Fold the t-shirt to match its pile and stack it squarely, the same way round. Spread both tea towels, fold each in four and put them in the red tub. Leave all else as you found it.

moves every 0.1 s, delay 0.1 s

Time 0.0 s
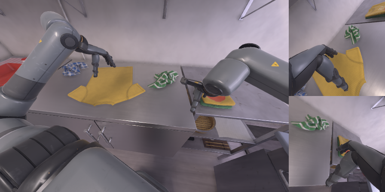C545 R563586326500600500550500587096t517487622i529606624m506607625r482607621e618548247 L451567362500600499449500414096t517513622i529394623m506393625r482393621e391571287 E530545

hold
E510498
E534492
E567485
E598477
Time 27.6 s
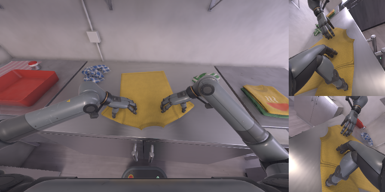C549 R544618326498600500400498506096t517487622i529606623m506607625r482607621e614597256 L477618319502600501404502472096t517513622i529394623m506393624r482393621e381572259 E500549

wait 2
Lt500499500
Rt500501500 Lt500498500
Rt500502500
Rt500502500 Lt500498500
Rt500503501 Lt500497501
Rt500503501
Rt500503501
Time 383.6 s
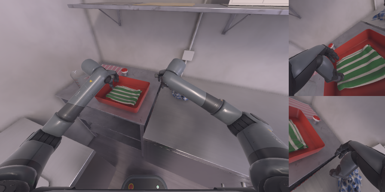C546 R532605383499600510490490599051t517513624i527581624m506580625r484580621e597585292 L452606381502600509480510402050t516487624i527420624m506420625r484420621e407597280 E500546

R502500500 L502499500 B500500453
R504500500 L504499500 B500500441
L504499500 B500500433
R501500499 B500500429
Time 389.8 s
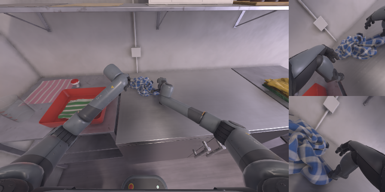C546 R535632404500590544501456590067t517508624i528592625m506592624r484589621e589596289 L473611382502599510490510401050t516487624i527420624m506421625r484420621e419601286 E500546

R527503493495496500500t499500500i500499500m500498500r500496500e523487493
R526504493495497500500t499497500i500497500m500497500r500498500
R523504494495497499500t500499500i500495500r500498500
R521504495495497499500t500501500i500498500m500499500r500496500
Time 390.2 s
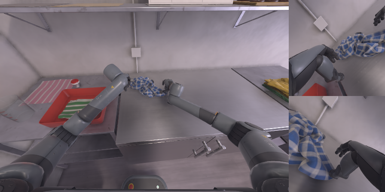C546 R546633401498593537496463593059t517512624i527588625m506587624r484586621e599592285 L473612382502599510490510401050t516487624i527420624m506421625r484420621e419601286 E500546

R520504496496497500500t500506500i500497500m500498500r500495500
R517504497496498500500t499499500i500499500m500499500r500498500
R514503497497498500500t499495500i500498500m500497500
R508502498t499492500
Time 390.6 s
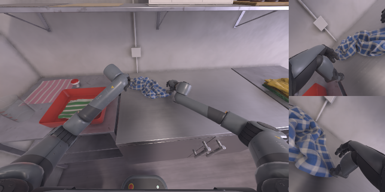C546 R554634398497595531492469595051t518517623i527584624m506585624r484582621e605587283 L473612382501599510490510401050t516487624i527420624m506421625r484420621e419601286 E500546

Rt499492500m500498500
hold
Rt499493500
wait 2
Rt499495501
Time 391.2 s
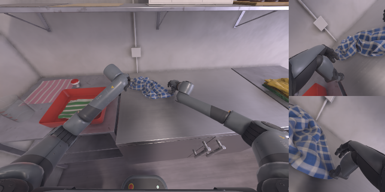C546 R556634398497595530491470595056t517511623i527583624m506583625r484582621e606586283 L473612382501599510490510401050t516487624i527420624m506421625r484420621e419601286 E500546

Rt499495501
hold
R501504500
L506501501501500500500t500502500i500498500m500498500r500498500
L517501502504501500500
L526502502506501500500t500504500i500496500m500495500r500496500
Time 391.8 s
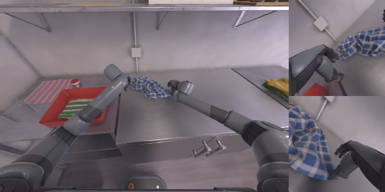C546 R556634398497595530491470595056t516510624i527583624m506583625r484582621e606586283 L473612382501599510490510401050t516487624i527420624m506421625r484420621e420601286 E500546

L531503502507502499500
Rt500497499 L535505503508502499500t500505500i500496500m500495500r500496500
L536507503509502499500t500505500i500495500m500495500r500495500
L536508503511503499500
